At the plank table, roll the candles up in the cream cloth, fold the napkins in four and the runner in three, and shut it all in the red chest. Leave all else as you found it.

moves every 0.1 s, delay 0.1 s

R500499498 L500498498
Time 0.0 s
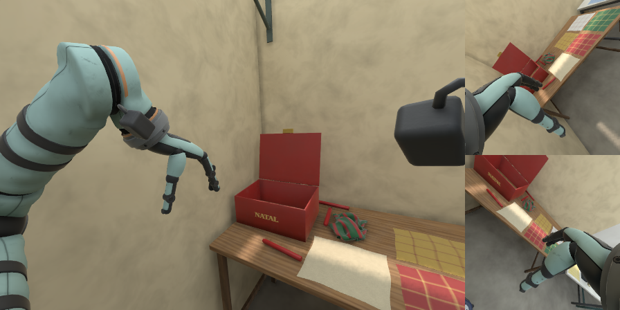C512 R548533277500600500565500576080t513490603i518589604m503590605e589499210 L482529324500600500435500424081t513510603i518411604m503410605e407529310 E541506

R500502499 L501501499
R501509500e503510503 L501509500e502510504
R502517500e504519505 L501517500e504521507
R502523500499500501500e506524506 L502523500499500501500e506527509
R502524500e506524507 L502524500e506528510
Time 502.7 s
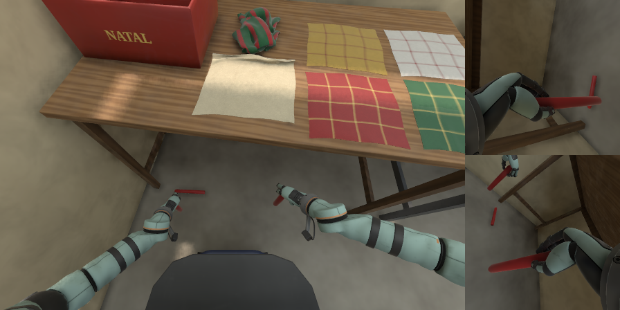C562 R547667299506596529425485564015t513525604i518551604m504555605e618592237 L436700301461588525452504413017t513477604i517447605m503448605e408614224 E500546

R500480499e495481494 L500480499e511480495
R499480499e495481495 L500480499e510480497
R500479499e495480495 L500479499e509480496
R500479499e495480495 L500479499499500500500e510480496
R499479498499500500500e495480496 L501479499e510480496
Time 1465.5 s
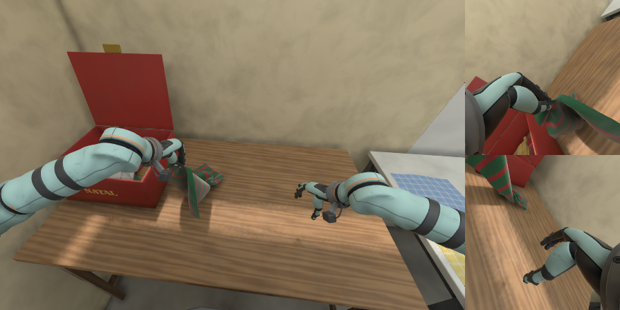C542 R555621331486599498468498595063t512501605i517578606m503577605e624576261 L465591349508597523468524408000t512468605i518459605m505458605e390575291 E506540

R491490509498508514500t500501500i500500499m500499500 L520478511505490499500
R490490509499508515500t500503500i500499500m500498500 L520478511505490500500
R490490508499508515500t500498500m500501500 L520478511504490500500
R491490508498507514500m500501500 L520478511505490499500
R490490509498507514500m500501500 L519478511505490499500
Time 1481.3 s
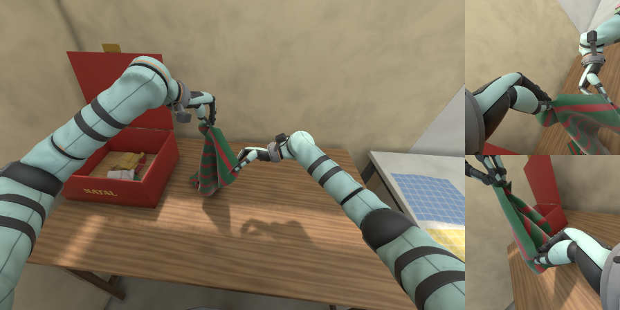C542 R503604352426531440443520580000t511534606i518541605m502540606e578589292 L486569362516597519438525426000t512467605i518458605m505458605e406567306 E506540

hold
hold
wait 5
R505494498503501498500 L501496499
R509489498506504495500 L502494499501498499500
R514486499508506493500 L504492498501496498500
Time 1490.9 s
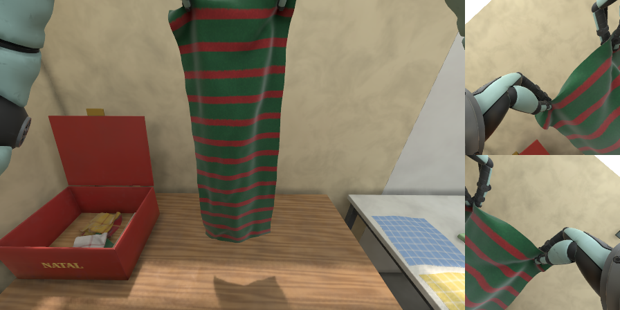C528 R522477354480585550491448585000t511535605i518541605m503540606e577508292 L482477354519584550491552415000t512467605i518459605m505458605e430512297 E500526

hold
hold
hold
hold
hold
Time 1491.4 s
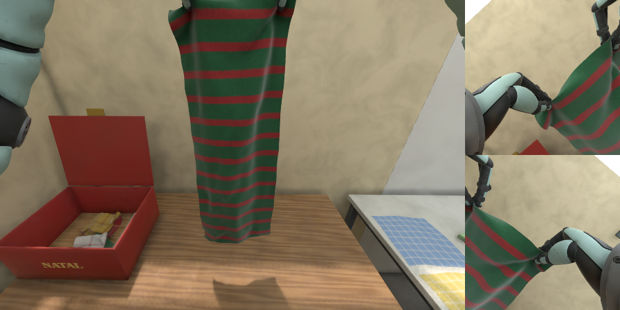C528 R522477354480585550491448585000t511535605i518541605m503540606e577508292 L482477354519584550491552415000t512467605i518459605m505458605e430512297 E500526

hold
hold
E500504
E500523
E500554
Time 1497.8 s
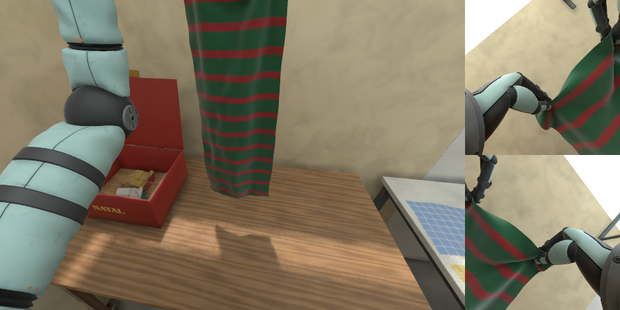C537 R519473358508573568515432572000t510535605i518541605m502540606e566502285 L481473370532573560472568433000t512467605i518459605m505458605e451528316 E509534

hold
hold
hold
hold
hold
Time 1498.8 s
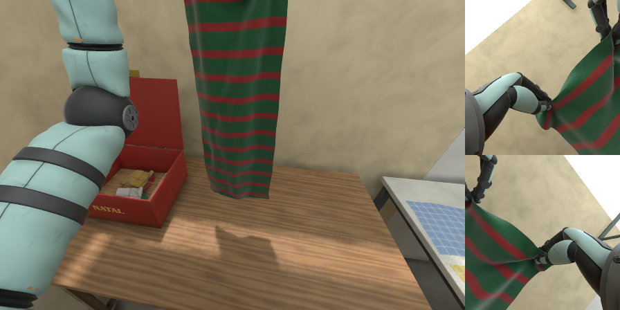C537 R519473358508573568515432572000t510535605i518541605m502540606e566502285 L481473370532573560472568433000t512467605i518459605m505458605e451528316 E509534

hold
hold
hold
hold
hold
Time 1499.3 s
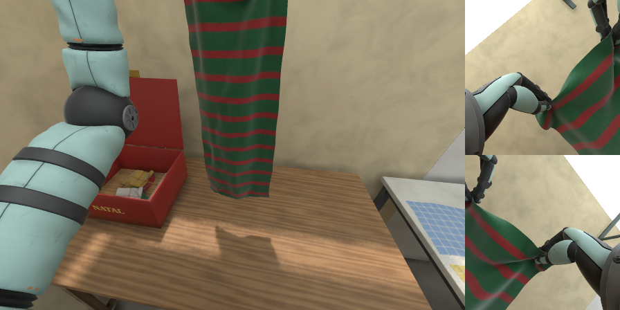C537 R519473358508573568515432572000t510535605i518541605m502540606e566502285 L481473370532573560472568433000t512467605i518459605m505458605e451528316 E509534

hold
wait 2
R501497498 L500496498
R500490497e494501506 L500490497e499492499
R500481497501500500500e491498509 L501481496e496483498
R500475497e490491507 L500475496e493476497
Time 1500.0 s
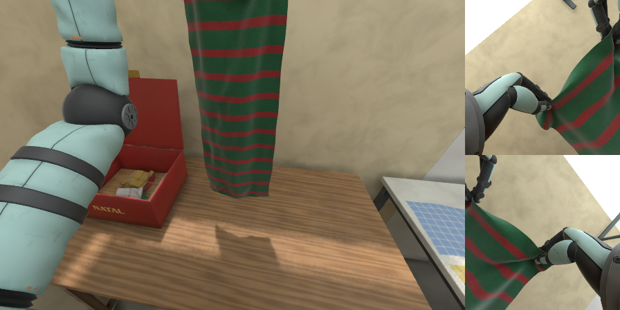C536 R519473359508573568515432572000t510535605i518541605m502540606e564503287 L481473371532573560472568433000t512467605i518459605m505458605e451526316 E509534

R500475498e488490506 L500475498e492476497
R500476499e487491506 L501476499e493476497
R501481500e489493507 L500480500e492481499
R501489501e491499509 L501488500e492488501
Re491506507 Le493496502
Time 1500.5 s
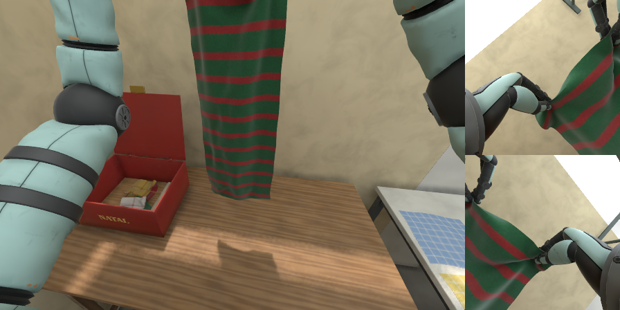C535 R519473362508573568515431571000t510535605i518541605m502540606e559511294 L481473374532573560472568433000t512467605i518459605m505458605e447527318 E509534

R502500500
hold
L501496497
hold
hold
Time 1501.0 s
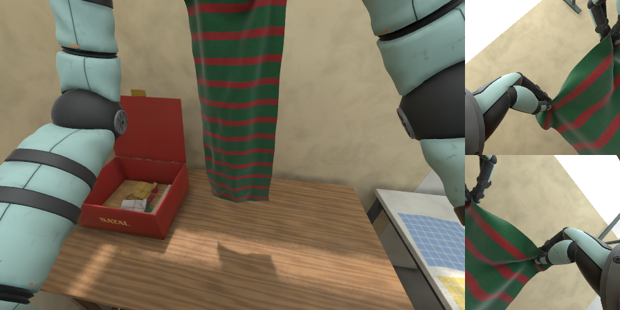C535 R520474362508573568515431571000t510535605i518541605m502540606e557514294 L481474374532573560472568433000t512467605i518459605m505458605e446528318 E509534

B500503501
B501510502
B502519504
B503528506
B504537508
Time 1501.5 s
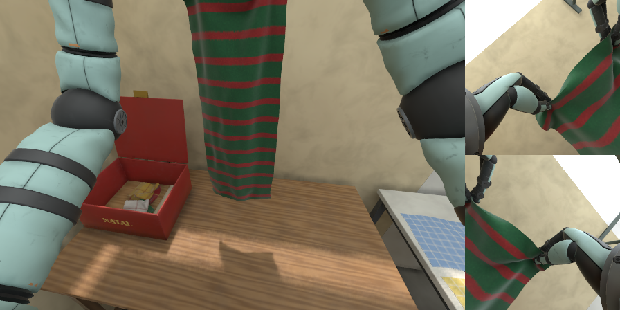C535 R520474362507573568515431571000t510535605i518541605m502540606e552514296 L481474374532573560471568433000t512467605i518459605m505458605e441528319 E509534

B504545510
R492498499 B505552512
B505557513
B505561513
B506563514
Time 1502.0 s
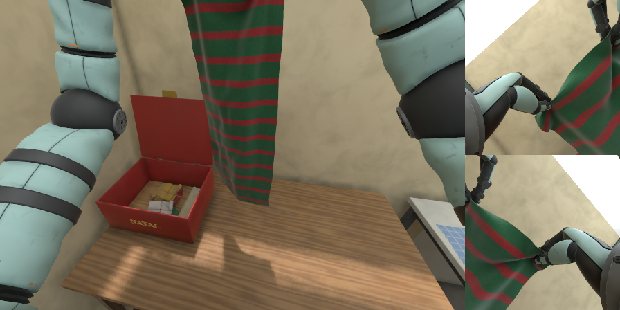C535 R519474362508573568515431571000t510535605i518541605m502540606e553514295 L481474374532573560472568433000t512467605i518459605m505458605e442528318 E509534

B506565515
B506565514
B506563513
B505559513
B505555512
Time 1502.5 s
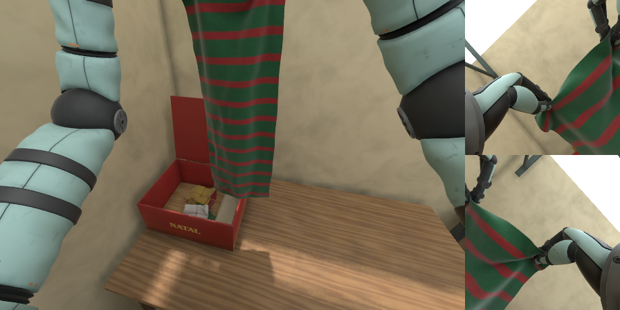C535 R519474362508573568515431571000t510535605i518541605m502540606e555514295 L481474374533573560472568433000t512467605i518459605m505458605e443528318 E509534

B505549511
B504542510
B503533508
B502525505
B502516503
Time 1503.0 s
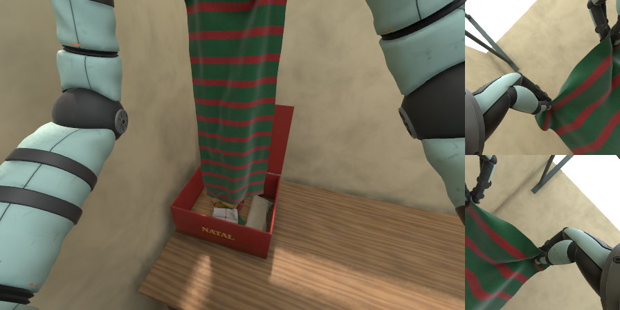C535 R520474362508573568514431571000t510535605i518541605m502540606e559514294 L482474374533573560472568433000t512467605i518459605m505458605e447528317 E509534

hold
hold
hold
hold
hold
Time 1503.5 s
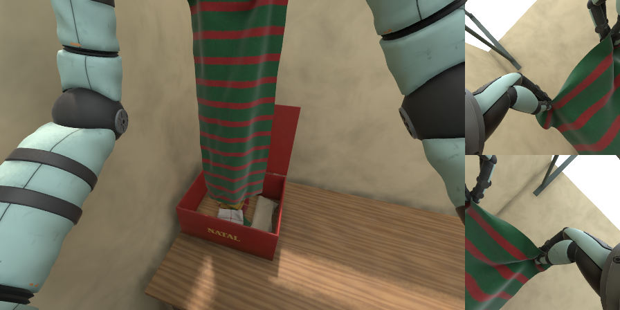C535 R520474362508573568515431571000t510535605i518541605m502540606e557514294 L482474374532573560471568433000t511467605i518459605m505458605e445528318 E509534

hold
hold
hold
hold
hold
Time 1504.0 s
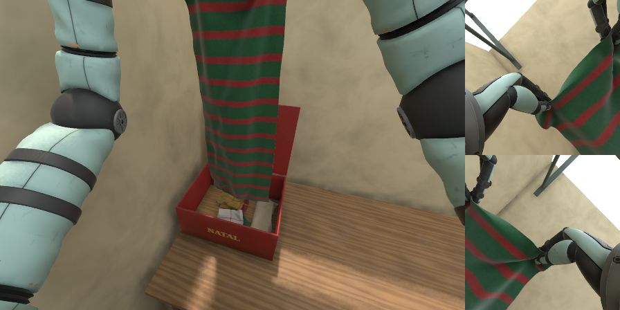C535 R519474362508573568515431571000t510535605i518541605m502540606e558514294 L481474374533573560472568433000t511467605i517459605m505458605e447528318 E509534

hold
E499506
E495525
E490547
E488557
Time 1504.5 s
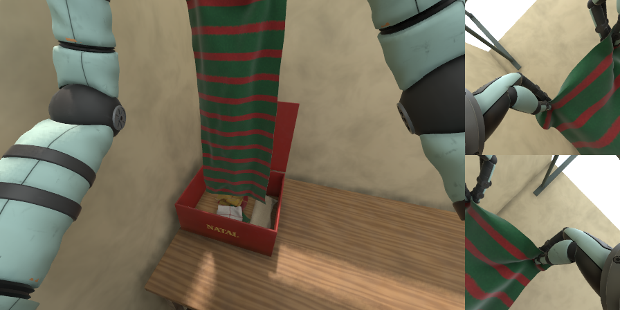C538 R518473363507573568514431571000t510535605i518541605m502540606e556513296 L480473374532573561472568432000t511467605i517459605m505458605e445527318 E508538

E491546
hold
hold
hold
hold
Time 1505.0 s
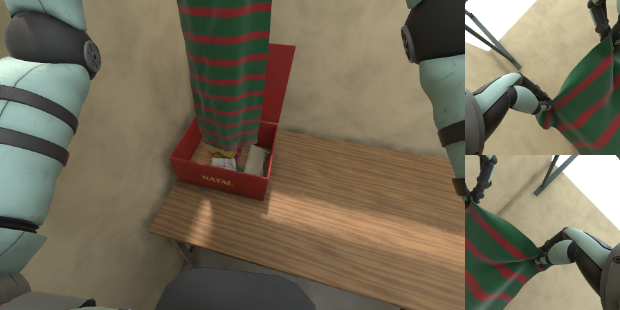C549 R513469366505573569511431572000t510535605i518541605m502540606e554509300 L474469376530573562475568431000t511467605i517459605m505458605e442523318 E506549

hold
hold
hold
hold
hold
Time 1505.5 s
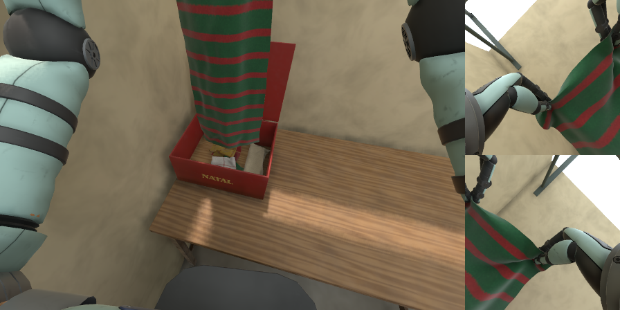C549 R513469366505573569511431572000t510535605i518541605m502540606e554509300 L474469376530573562475568431000t511467605i517459605m505458605e442523318 E506549

hold
hold
hold
hold
hold
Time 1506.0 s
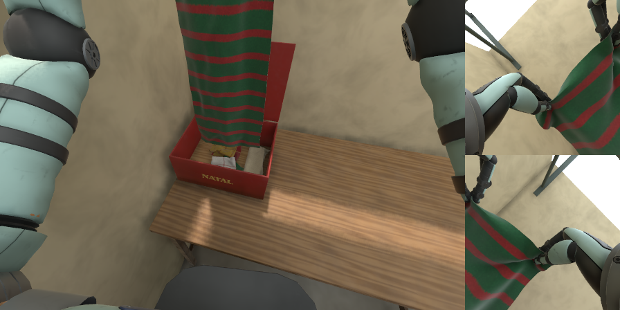C549 R513469366505573569511431572000t510535605i518541605m502540606e554509300 L474469376530573562475568431000t511467605i517459605m505458605e442523318 E506549

hold
hold
hold
hold
hold
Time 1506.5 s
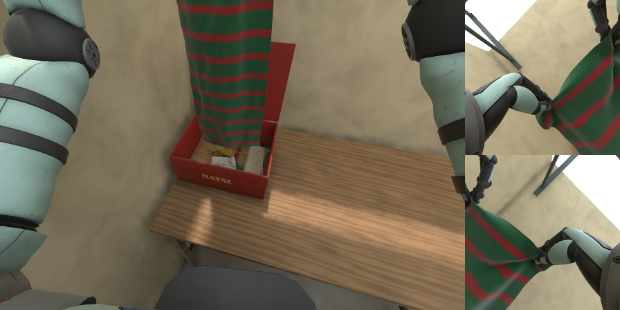C549 R513469366505573569511431572000t510535605i518541605m502540606e554509300 L474469376530573562475568431000t511467605i517459605m505458605e442523318 E506549

hold
hold
hold
hold
hold
R501501498e496506502 L501501498
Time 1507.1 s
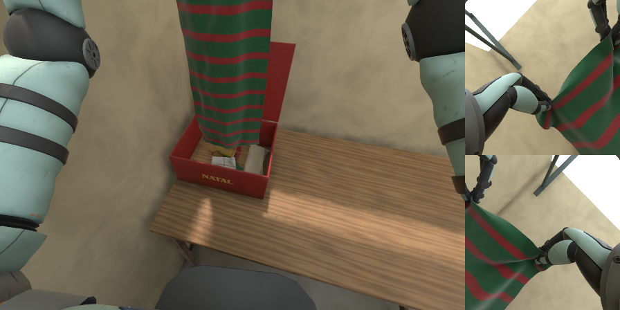C549 R513469366505573569511431572000t510535605i518541605m502540606e554509300 L474469376530573562475568431000t511467605i517459605m505458605e442523318 E506549

R501509499e491518504 L501508499e495509501
R500518499e487529506 L500517499e493517501
R500523500e485536506 L500523500e493523502
R501525500e483538506 L500525500e492525503
R501523499e484535505 L501523498e493523503
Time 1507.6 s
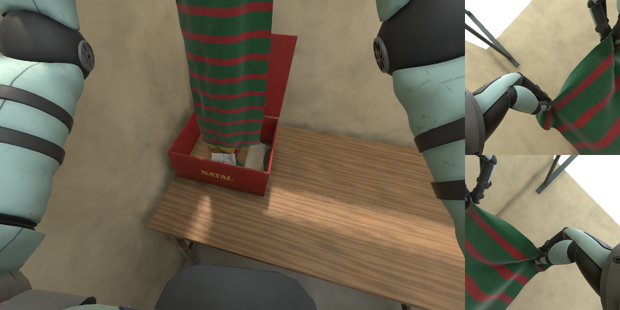C550 R513470365504573569511431572000t510535605i518541605m502540606e547517302 L474471375529573562475568431000t511467605i517459605m505458605e438525318 E506549

R501519497e483530503 L501518497e493519502
R501513495e482524500 L501512495e494513501
R501505495e483515498 L501504495e495506500
Re489506498 L501498495e496500499
R501497496
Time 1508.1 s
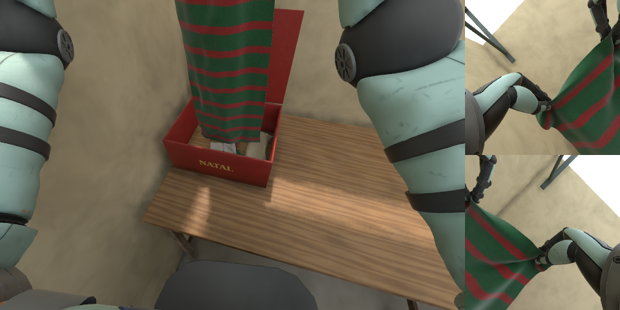C551 R513467362504573568511432572000t510535605i518541605m502540606e538517299 L474467371529573562475568431000t511467605i517459605m505458605e435520315 E506549

hold
hold
L502500500
hold
hold
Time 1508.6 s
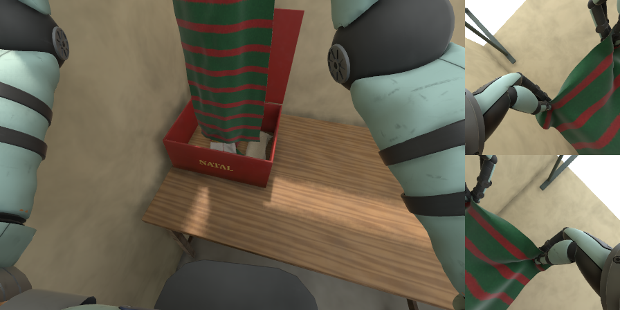C551 R512468362504573569511431572000t510535605i518541605m502540606e538517299 L474468372529573562475568431000t511467605i517459605m505458605e434520315 E506549

hold
hold
hold
hold
hold
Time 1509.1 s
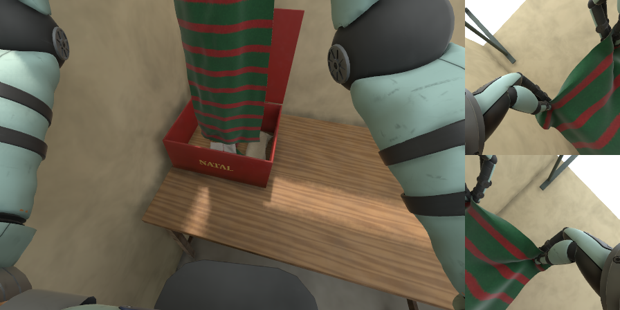C551 R512467362505573569511431572000t510535605i518541605m502540606e538517299 L474468372530573562475568431000t511467605i517459605m505458605e434520315 E506549

hold
hold
hold
hold
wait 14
Le508503502
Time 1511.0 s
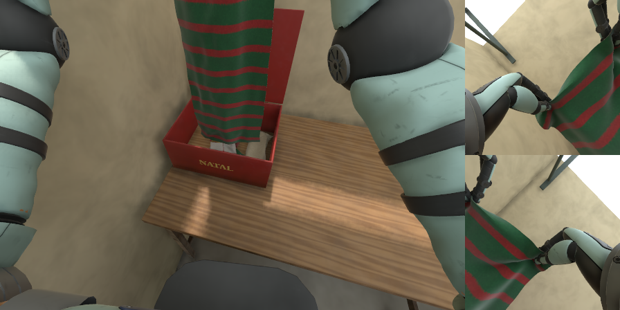C551 R512468362505573569511431572000t510535605i518541605m502540606e538517299 L474468372530573562475568431000t511467605i517459605m505458605e434520315 E506549

Le515506503
Le516503503
hold
hold
hold
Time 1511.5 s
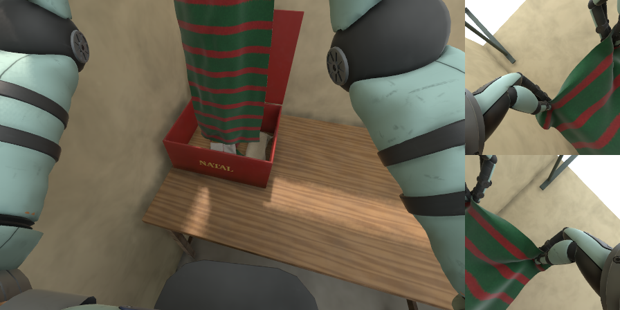C551 R513468362505573569511431572000t510535605i518541605m502540606e538518300 L474468372530573562475568431000t511467605i517459605m505458605e439522317 E506549

hold
hold
hold
hold
hold
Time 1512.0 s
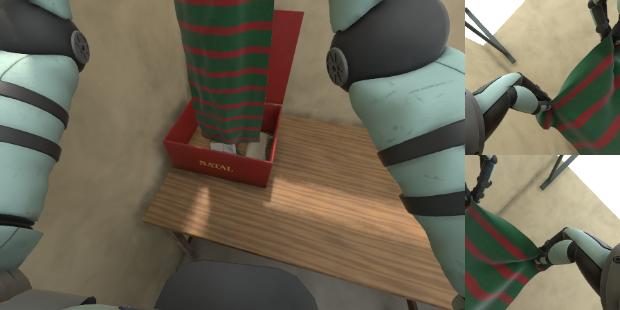C551 R513468362505573569511431572000t510535605i518541605m502540606e538518300 L474468372529573562475568431000t511467605i517459605m505458605e440522317 E506549

hold
R501505498499500500500 L501505498499500500500
R501512498498500500500 L501513498498500501500
R501518499497500501500 L501518499498500501500
R501522499497500501500 L501521499497500501500
R501523499497500500500 L501522498497500502500
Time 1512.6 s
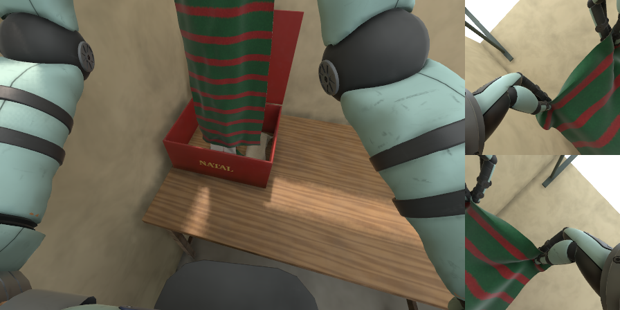C551 R513475362504575566512434574000t510535605i518541605m502540606e537525302 L474475372529575560474566429000t511467605i517459605m505458605e439529318 E506549

R501522498496500500500 L501522498497500502500
R502522498496500501500e506515505 L502522498497500501500
R501522499496500501500e508516505 L502522499497500501500
R503522501496500500500e506516504 L503522502496500502500
R503521503497500500500e511513505 L502521504
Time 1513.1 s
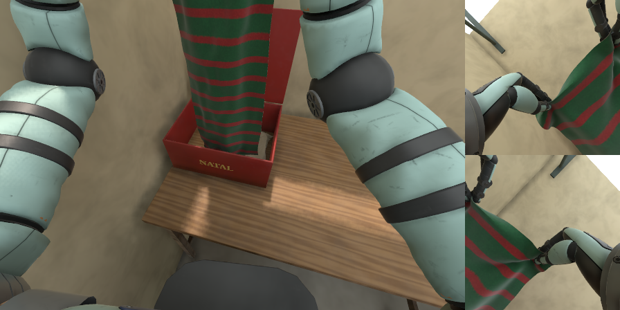C551 R512488362503579561512439578000t510536605i518541605m502540606e538535304 L474488372527579556473561426000t511467605i517459605m505458605e437538319 E506549

R503521506498500500500e515512506 L503521505498500501500
R504520509498500500500e516512505 L504520508498500501500
R505519511e520509505 L505518511
R505517512500500501500e522509504 L505517512
R505517513501500501500e522507504 L505517513501500500500
